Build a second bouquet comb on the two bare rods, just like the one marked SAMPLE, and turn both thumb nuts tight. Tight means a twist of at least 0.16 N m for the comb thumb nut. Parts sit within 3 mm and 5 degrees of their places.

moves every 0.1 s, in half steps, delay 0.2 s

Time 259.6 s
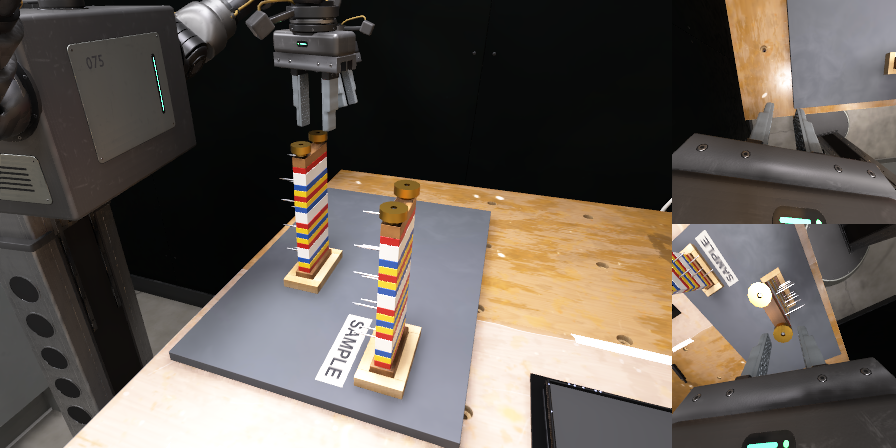C529 R494545411500600500414500550038e460466359 L509561501524596482439500421029e468493569

R425474466496426502500
R417476463499422501500
R415478465501424501500
R420478469501432501500e448476444
R430480473503442500500e454480452
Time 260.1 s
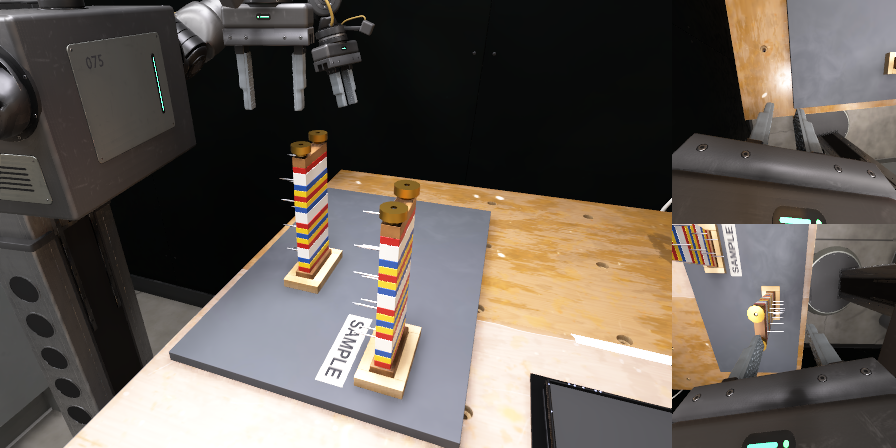C529 R478539404500600498400500498060e450458349 L509561501524595482439500421029e468493569

R447484481503454503500e465486462
R467490488503470503500
R484496493501484501500
R494498497
hold
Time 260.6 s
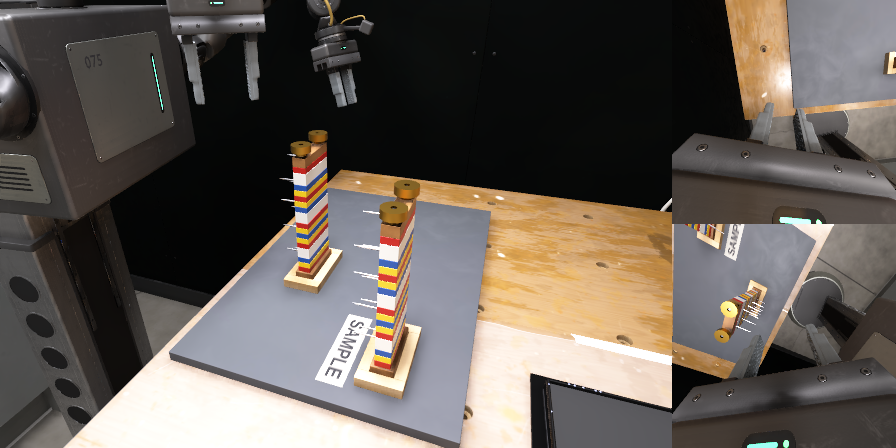C529 R467536400500600500406500465060e442455340 L509561501524595482439500421029e468492569

hold
hold
hold
R500500500
hold
